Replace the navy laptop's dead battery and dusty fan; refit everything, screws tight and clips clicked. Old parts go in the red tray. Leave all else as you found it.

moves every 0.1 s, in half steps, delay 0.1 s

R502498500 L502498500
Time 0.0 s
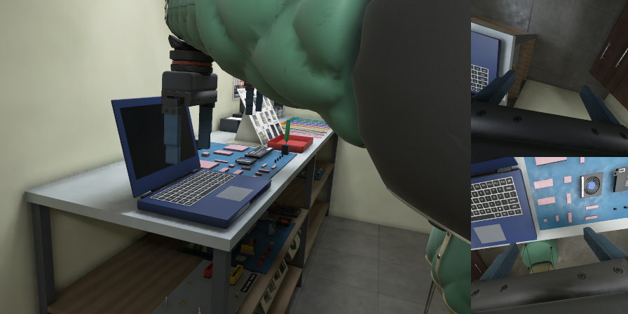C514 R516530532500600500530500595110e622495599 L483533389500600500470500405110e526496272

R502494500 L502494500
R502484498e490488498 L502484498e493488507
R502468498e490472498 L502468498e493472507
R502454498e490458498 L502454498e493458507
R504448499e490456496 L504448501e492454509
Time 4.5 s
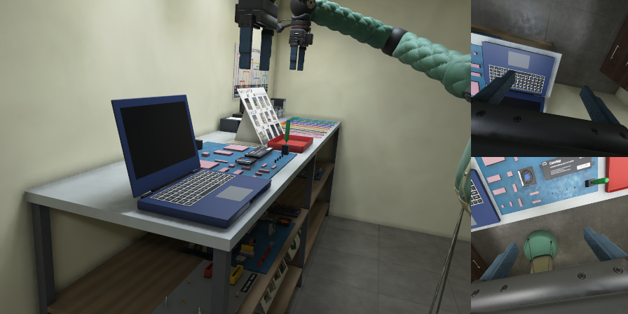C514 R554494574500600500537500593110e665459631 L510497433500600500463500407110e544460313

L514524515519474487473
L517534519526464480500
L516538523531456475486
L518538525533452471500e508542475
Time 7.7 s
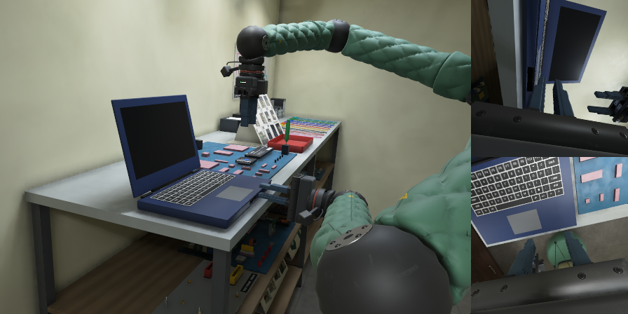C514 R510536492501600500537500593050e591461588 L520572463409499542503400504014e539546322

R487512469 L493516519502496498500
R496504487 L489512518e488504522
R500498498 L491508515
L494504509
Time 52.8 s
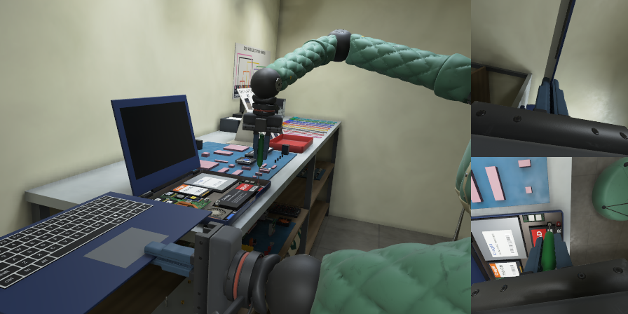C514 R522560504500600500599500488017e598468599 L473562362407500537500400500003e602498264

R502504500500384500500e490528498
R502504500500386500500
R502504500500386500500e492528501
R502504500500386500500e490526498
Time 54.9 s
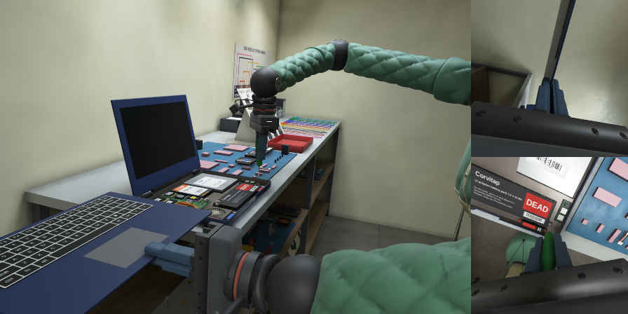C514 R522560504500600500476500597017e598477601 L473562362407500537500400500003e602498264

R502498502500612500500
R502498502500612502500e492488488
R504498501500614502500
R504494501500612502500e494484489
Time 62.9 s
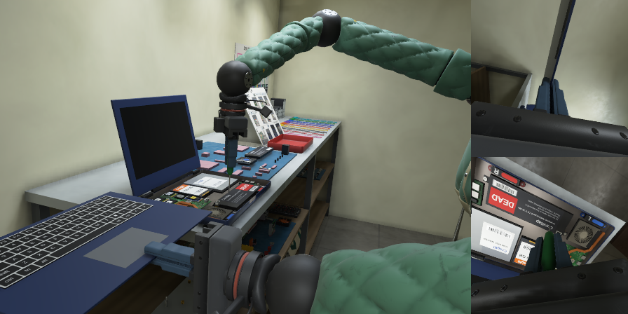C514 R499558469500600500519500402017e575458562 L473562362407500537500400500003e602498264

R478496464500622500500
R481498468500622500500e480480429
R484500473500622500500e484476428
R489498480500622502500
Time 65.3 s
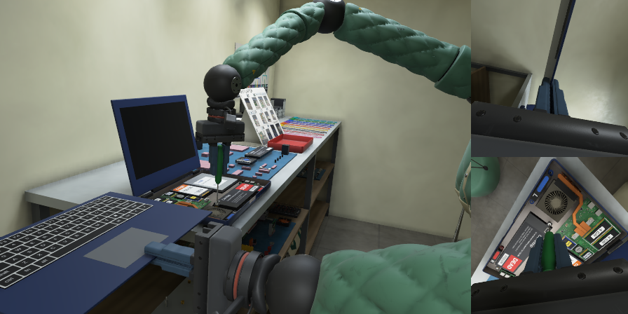C514 R493561459500600501419500442017e571450543 L473562362407500537500400500003e602498264

R504502501498380498500
R504502501500378498500
R504502501500382500500
R504502501498380500500e488552512
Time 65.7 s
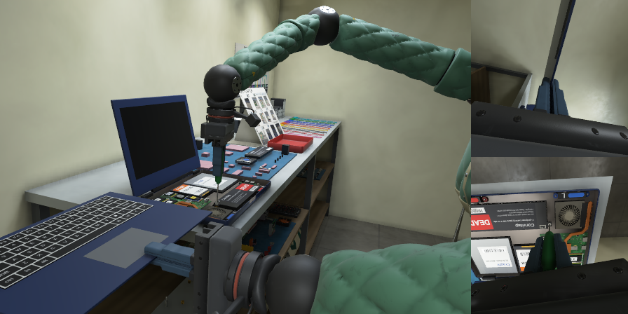C514 R493561459500600501491501400017e570458549 L473562362407500537500400500003e602498264

R504502501498380500500
R504502501498380498500
R504502501500380498500
R504502501498382498500e489544502
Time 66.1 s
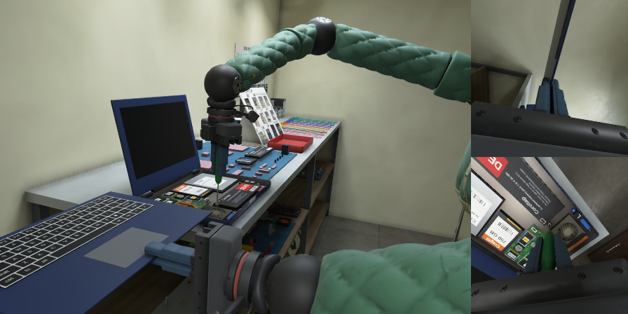C514 R493561459500600500569500427017e569466553 L473562362407500537500400500003e602498264

R504502501498382500500
R504502501498380500500
R504502501500380500500
R502502502500380498500
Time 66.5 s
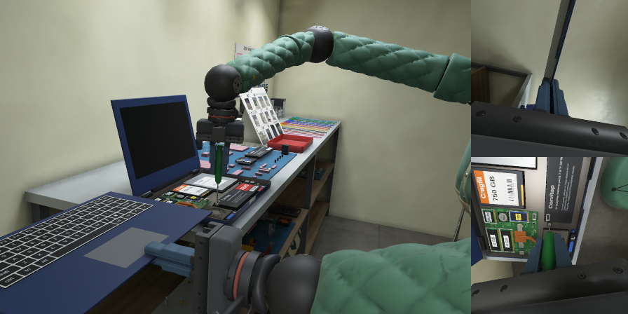C514 R493561459499600500600501503017e568472556 L473562362407500537500400500003e602498264

R502502502498382498500e490538496
R504502503498380500500
R504502501500386500500
R504502501500384500500
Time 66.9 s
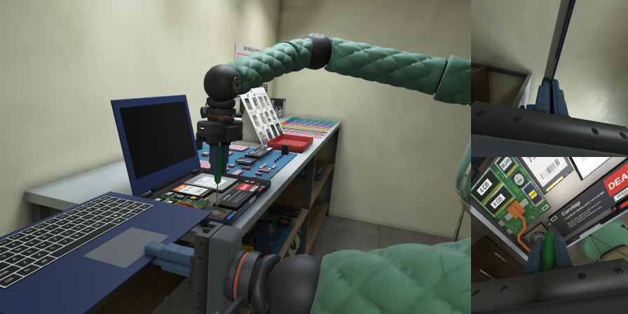C514 R493561459500600500564501577017e568477558 L473562362407500537500400500003e602498264

R502502500500386500500e492528490
R502502500500388500500
R504502501500386500500
R504502501500388500500
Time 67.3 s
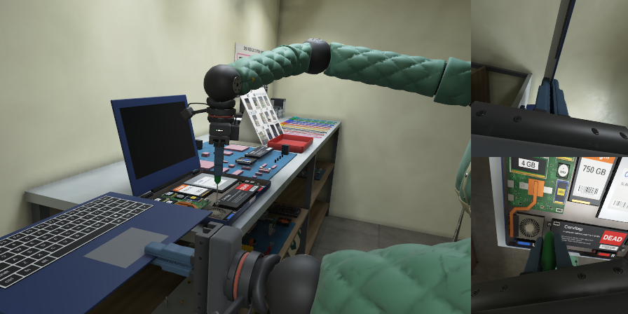C514 R493561459500600500489500599017e568481559 L473562362407500537500400500003e602498264

R504502501500420500500
R502502500500462500500
hold
hold
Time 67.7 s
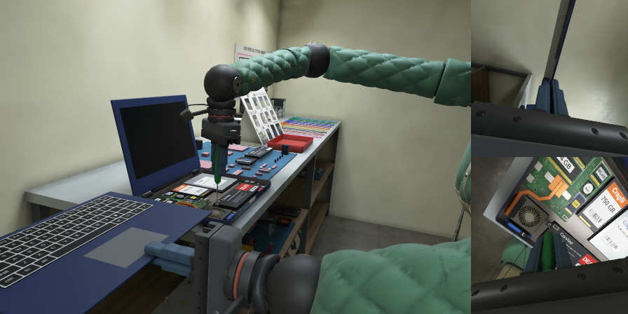C514 R493561459500600500445500584017e568484560 L473562362407500537500400500003e602498264

R504498501
R504492501500508500500
R504492501500546500500e494498487
R502492500500588500500e495488483 Le490510500
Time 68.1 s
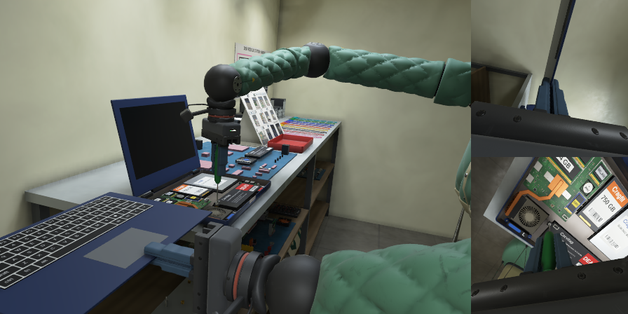C514 R493560459500600500450500586017e568484560 L473562362407500537500400500003e602498264

R502494500500608500500e495488483
R504496501500614500500
R504496501500612500500
R502498502500612502500e495488483
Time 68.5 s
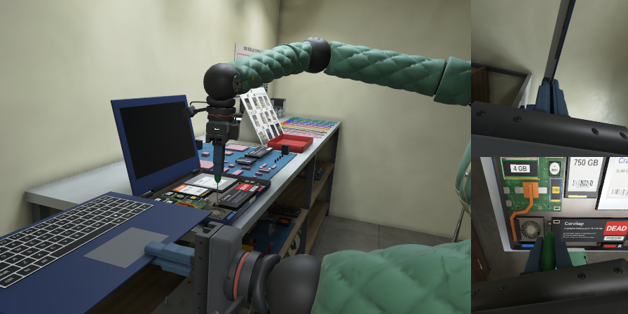C514 R493560459500600500524500597017e568480559 L473562362407500537500400500003e602498264

R502496502500614502500
R502494500500614500500
R504496501498616500500
R504496501500614502500e495484481
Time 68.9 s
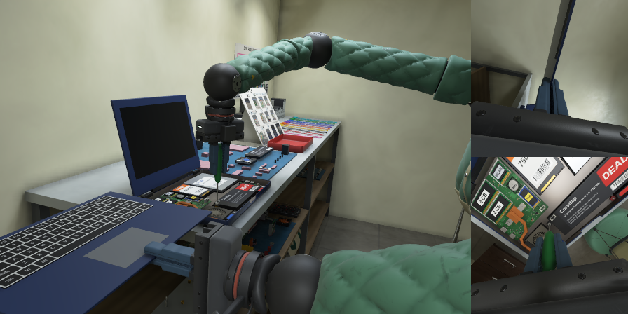C514 R493560459501600500587499550017e568476557 L473562362407500537500400500003e602498264

R504496503500616502500
R502496500500614500500e494480475
R502498500500616500500
R502496500500614500500
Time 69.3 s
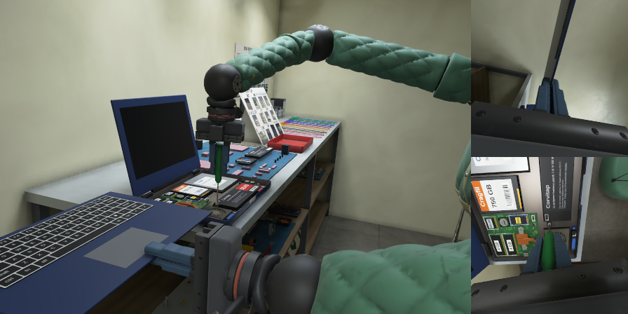C514 R493560459500600500595500470017e569471556 L473562362407500537500400500003e602498264

R504496503500614500500
R504496503500616500500e497476473
R504496501500618500500
R502496498500620500500
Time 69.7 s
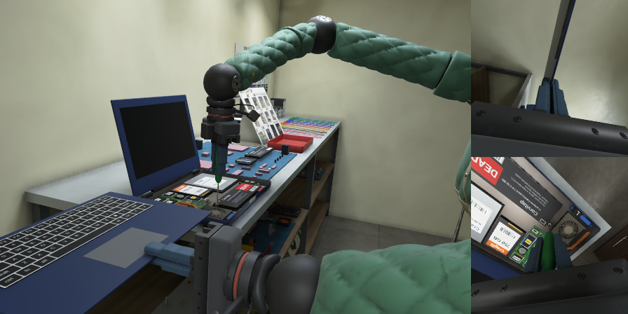C514 R493560459500600500543500410017e569465553 L473562362407500537500400500003e602498264

R502496500500622500500
R502496502500620500500e496470463
R504496503500620500500
R504496501502618500500
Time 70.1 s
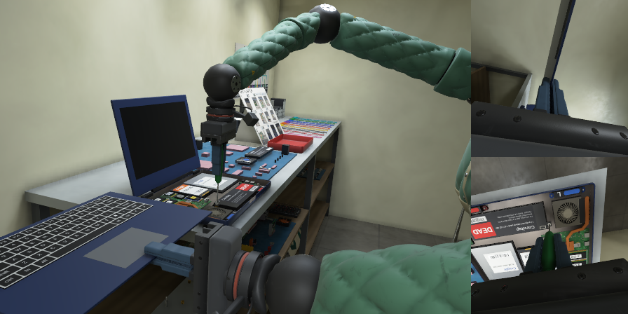C514 R493560459500600500458500409017e570457549 L473562362407500537500400500003e602498264

R504496501502618500500
R502494500500620500500
R502496502500620500500
R502496502500622500500
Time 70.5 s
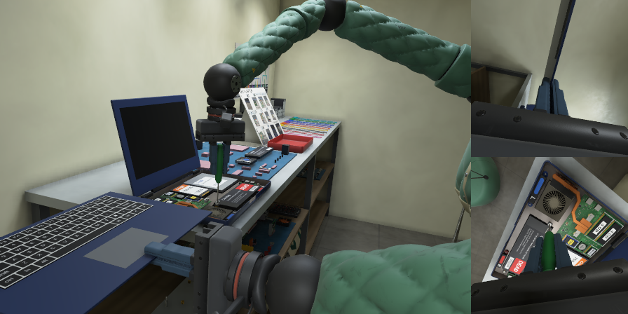C514 R493560459500600500404500471017e571448542 L473562362407500537500400500003e602498264

R502498500500604500500
R504502501500558500500
R504504503500500500500
R504504503500438500500
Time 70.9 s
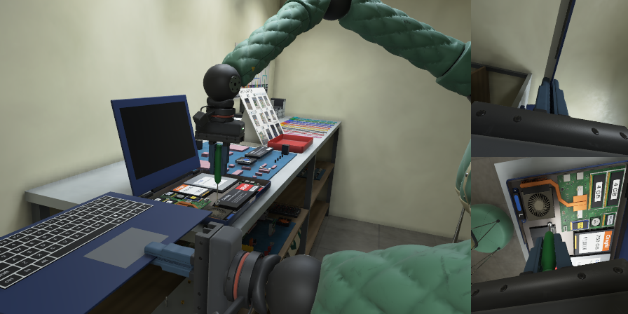C514 R493561459500600500404500528017e573441535 L473562362407500537500400500003e602498264

R504502501500396500500e481556525
R504502501498378500500
R504502501498376500500
R504502501498376500500
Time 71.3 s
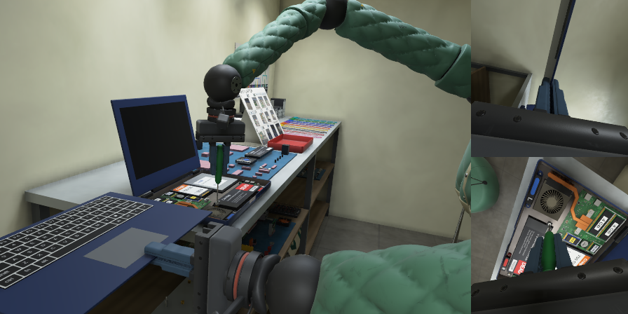C514 R493561459500600501409500458017e572447541 L473562362407500537500400500003e602498264

R504502501498380500500
R502502500498382498500e483560517
R502502500498380498500
R504502501498380500500
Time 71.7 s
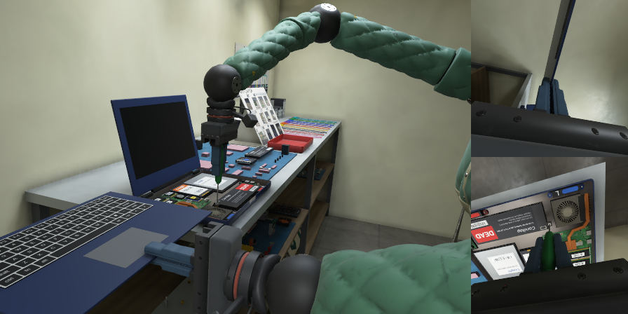C514 R493561459500600501471501404017e570457548 L473562362407500537500400500003e602498264

R504502501498380500500
R504502501498382500500e488550508
R504502501498380500500
R504502501498380500500
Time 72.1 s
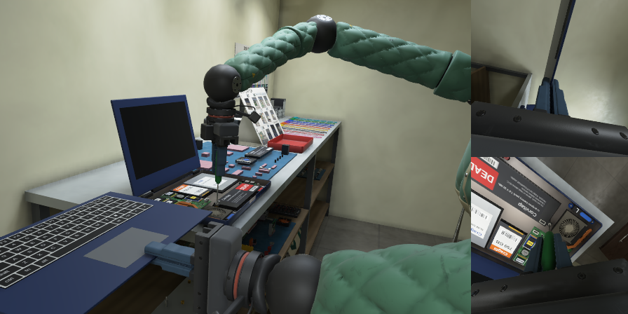C514 R493561459500600501553501415017e569464552 L473562362407500537500400500003e602498264

R504502501498380498500
R504502501498380498500e489544502
R504502501498382500500
R504502501498382500500
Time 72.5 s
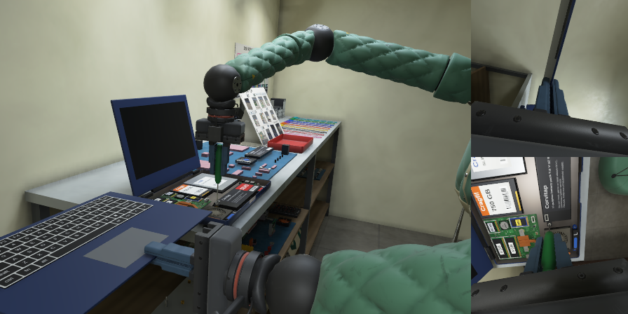C514 R493561459500600500599500483017e568471555 L473562362407500537500400500003e602498264

R504502501498378500500
R502502500498380498500e490540496
R502502500498386498500
R504502501500386500500
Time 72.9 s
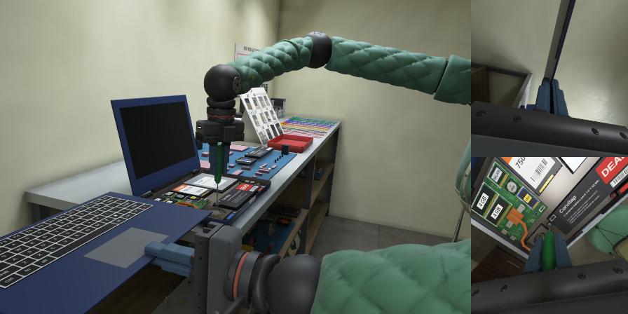C514 R493561459500600500578500563017e568476557 L473562362407500537500400500003e602498264

R504502501500388500500
R504502501498386500500e493532495
R502502500498384498500
R504502501498386500500
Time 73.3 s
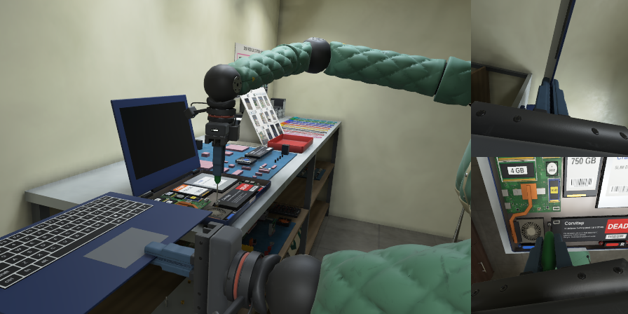C514 R493561459500600500508500600017e568481559 L473562362407500537500400500003e602498264

R504502501500388500500
R504502501500388500500e493526493
R502504500498422500500
R502504500498468500500
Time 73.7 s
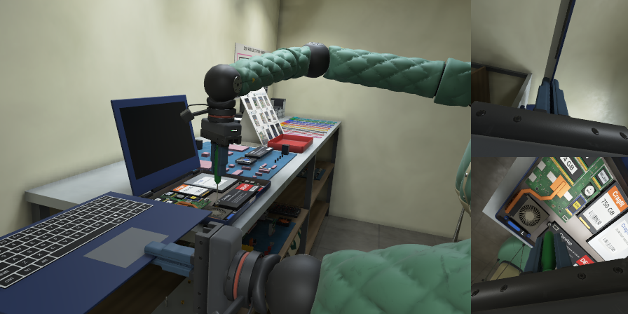C514 R493561459500600501436499577017e568484559 L473562362407500537500400500003e602498264

hold
R504504501500498500500
hold
R504502501
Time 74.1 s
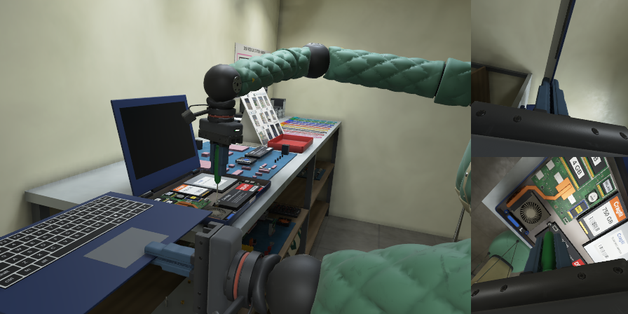C514 R493561459500600501431500572017e568485559 L473562362407500537500400500003e602498264

R504498501
R504494501498502500500
R504492501498536500500
R504492501500580500500e495494485
R502494502500606500500e495486483
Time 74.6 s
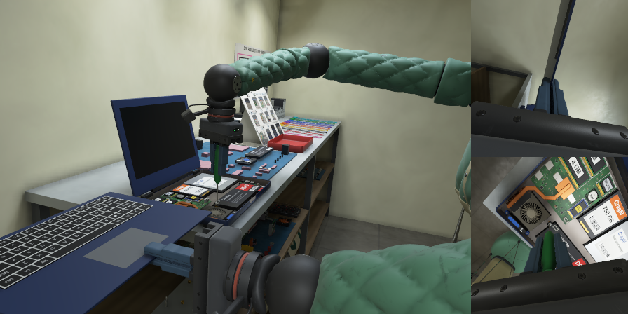C514 R493560459500600500437500578017e568485560 L473562362407500537500400500003e602498264

R502494502500610500500
R502496500500610500500
R504496501500614500500
R504496503500612500500
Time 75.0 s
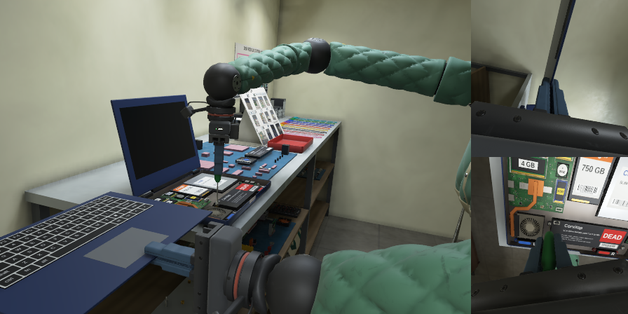C514 R493560459500600500511500599017e568481559 L473562362407500537500400500003e602498264

R502496502500614502500e493488481
R502496500500618502500
R504496499500616500500e496480479
R504498501500616500500
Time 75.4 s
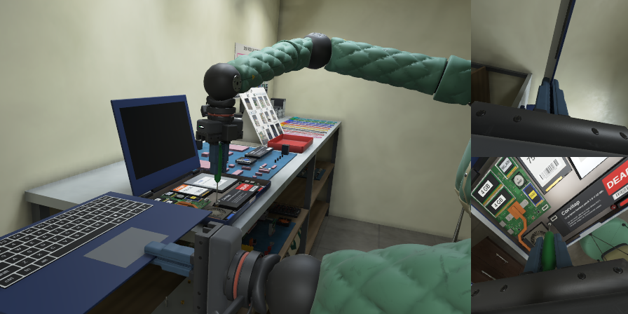C514 R493560459500600500580500560017e568476558 L473562362407500537500400500003e602498264

R502496500500620500500
R502498502500618500500
R502496502500616500500
R504494503500616500500e496476475
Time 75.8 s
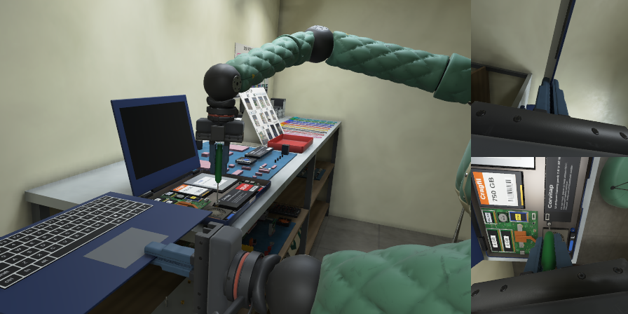C514 R493560459500600500598500480017e568471556 L473562362407500537500400500003e602498264

R504496501500618502500
R504496501500618502500
R504496501500618500500
R502496502500618500500e496474467
